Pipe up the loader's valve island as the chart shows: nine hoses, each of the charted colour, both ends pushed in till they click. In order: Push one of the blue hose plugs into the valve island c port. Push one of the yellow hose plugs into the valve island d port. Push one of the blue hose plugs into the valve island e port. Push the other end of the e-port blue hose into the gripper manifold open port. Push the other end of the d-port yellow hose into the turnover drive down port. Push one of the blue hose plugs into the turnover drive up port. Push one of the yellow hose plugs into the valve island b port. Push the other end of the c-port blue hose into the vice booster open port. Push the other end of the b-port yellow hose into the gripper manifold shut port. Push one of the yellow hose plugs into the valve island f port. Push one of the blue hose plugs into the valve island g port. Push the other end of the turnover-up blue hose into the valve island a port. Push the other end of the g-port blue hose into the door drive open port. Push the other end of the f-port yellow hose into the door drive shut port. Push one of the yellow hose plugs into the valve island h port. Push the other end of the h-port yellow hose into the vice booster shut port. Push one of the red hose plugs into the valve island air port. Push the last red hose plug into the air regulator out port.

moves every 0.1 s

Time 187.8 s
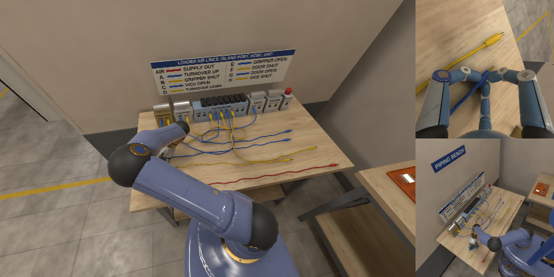C552 R437674351444582488442471576012t500485632i511506631m489508632e459578292 E488552

R502479501498500512500t500504498i498499500m505496497
R501486500498500508500t500505498m506495496
Rt500506497i497498499m506494495
Rm507493494
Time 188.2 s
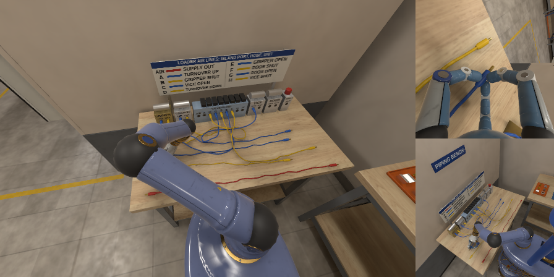C552 R437667351433573486446466577011t500485632i511506631m489508633e462574296 E488552

Rt500506496i496498498
Rt500507495i496498498m508492493
Rt500508495i496498498m509492492
Rt500508494m510491491
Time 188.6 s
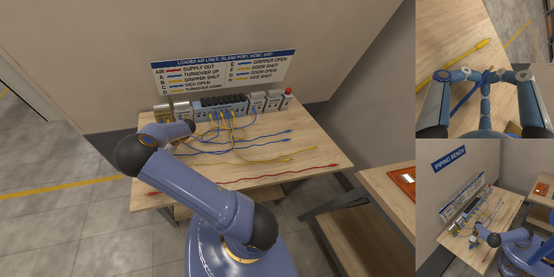C552 R437667351433573486446466577010t500485632i509505630m489508633e462574296 E488552

R500501500
Rt500509494i496497499m511490490
Rt500510493i496497498m511489489
hold
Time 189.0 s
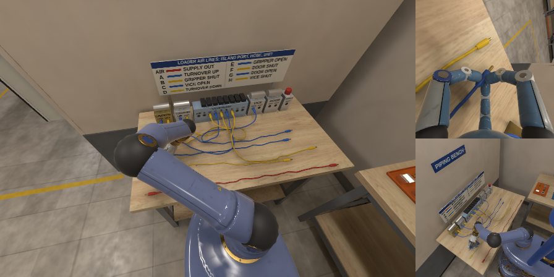C552 R437667351433573486446466577009t500485632i509505630m489508633e462574296 E488552

Rt500511492i495497498m512488488
Rt500512491i494497497m513487486
hold
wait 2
R510479488497503508500i495497498m513486486e508485497
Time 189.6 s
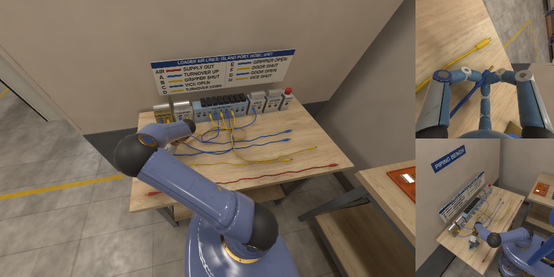C552 R437667351433573486446466577009t500485632i509505629m489508633e462574296 E488552

R521458478495507515500e519468495
R532453481494511518500t500513490i495497499m514485485e526464501
R541457489493515518500t500515488i493496497m516484482e530469510
R548463500492517517500t500516487i492495496m517484480e530477518
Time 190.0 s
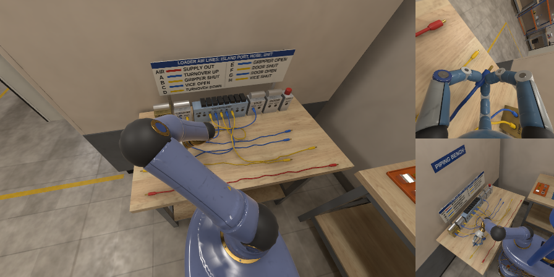C552 R447651345418557491465462586009t500485633i508504629m489507633e472560296 E488552

R552469506493517515500t500517486i491495496m518483479e537479526
R554475512494517513500i492496497e543481530
R556480516494518511500t500516487i493496498e548482530
R556484520494518508500t500515487i494497499m517484480e552484526
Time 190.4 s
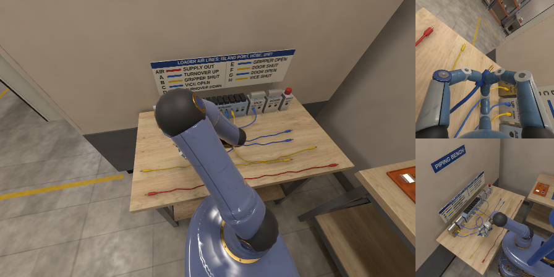C552 R473637349408536514502468595008t500485633i508504629m489507633e490552308 E488552

R555487523495517506500e545490522
R554491525495517505500i496498500m516484481e541495519
R553495527495517504500e536499518
R553497530494517503500i497498501m515484481e531502517
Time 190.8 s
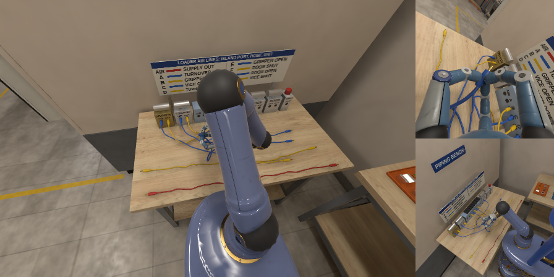C552 R494633359411531533526475593008t500485633i508504629m489507633e508549317 E488552

R551500532494517503500i498499501e531503515
R550503533494517502500e526507515
R549506535493517502500e518511517
R546509537492517501500i499499502e513514518
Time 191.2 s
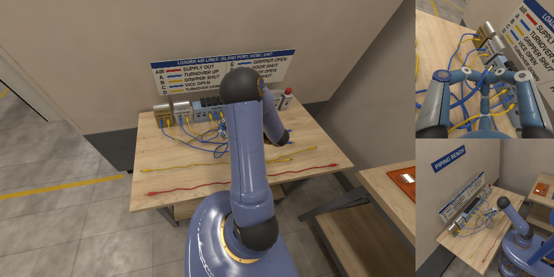C552 R519634376421532553552487585009t500485633i508504629m489507633e519552325 E488552

R545512539492517501500e511516518
R541516540492517501500e509517518
R538519542491517501500e508519518
R533524544489516501500e505521518
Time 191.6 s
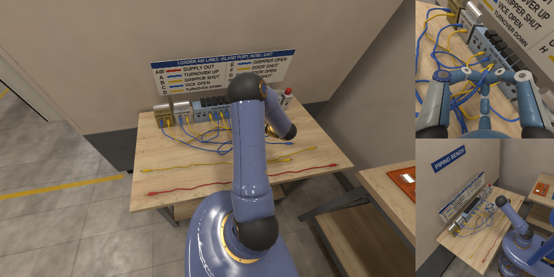C552 R538641394435538565570499571009t500485633i508504630m489507633e525560333 E488552

R528528546488516500500e502524518
R520532546488514500500e499525518
R512534543489512500500e498527517
R505532536491508499500e497525514
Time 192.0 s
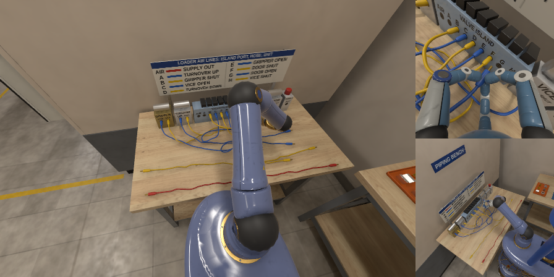C552 R547653411445548569581510557009t500485633i508504630m489507633e526572341 E488552

R500526526493504498500e496520510
R498514514496502498500
Rt500514491i487493490m518489485
Rt500513492i489494492m516490487
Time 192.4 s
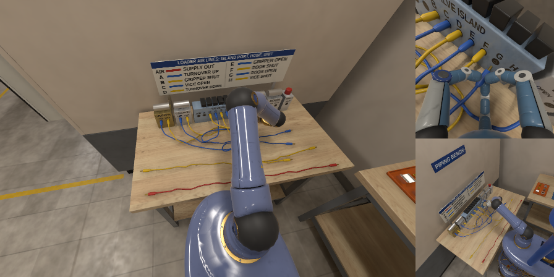C552 R548662421450555567584514552009t500485633i508504630m489507633e526577344 E488552

Rt500511494i492496495m514491490
Rt500511493
Ri497498500
Rt500510494i498499502m511491491
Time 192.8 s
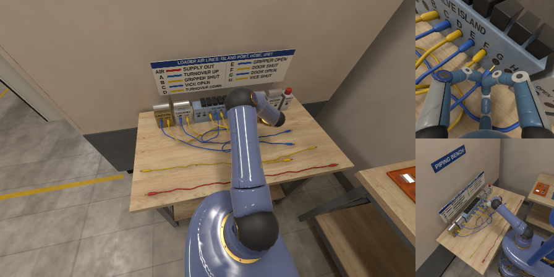C552 R548662421450555567585514551003t500486634i502502625m491509634e525577344 E488552

Rt500509494i500500503
Rt500508495m509491492
Ri501500503m509492492
Rt500507495i502501504m508492493
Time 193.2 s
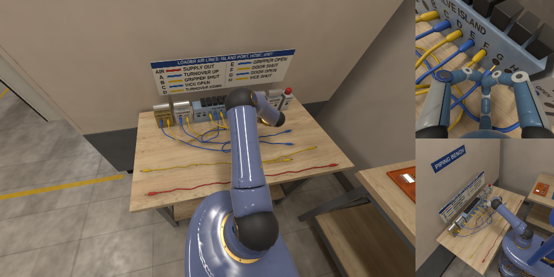C552 R548662421450555567585514551004t500487634i502502625m490509635e525577344 E488552

hold
Rt500507496m507493494
Rt500506496i502501504
R499499502497498500500
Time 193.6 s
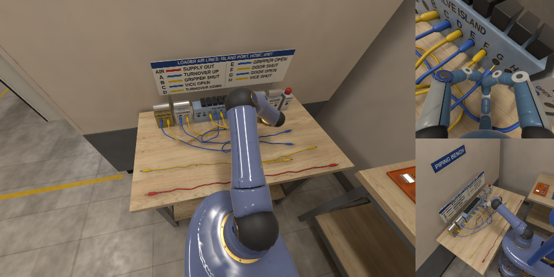C552 R548662421450555567585514551004t500487634i503502626m490509635e525577344 E488552

R498498505494496499500i503501504
R499498506492496498500t500506496m506493494
R499498505492496498500
Ri503501504
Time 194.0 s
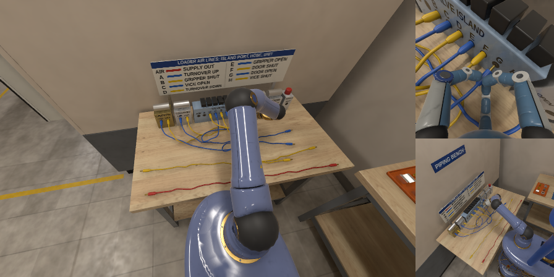C552 R547661422448563558582517555005t500486634i503502626m490509635e526578345 E488552

R500500501
Rm506494495
hold
hold
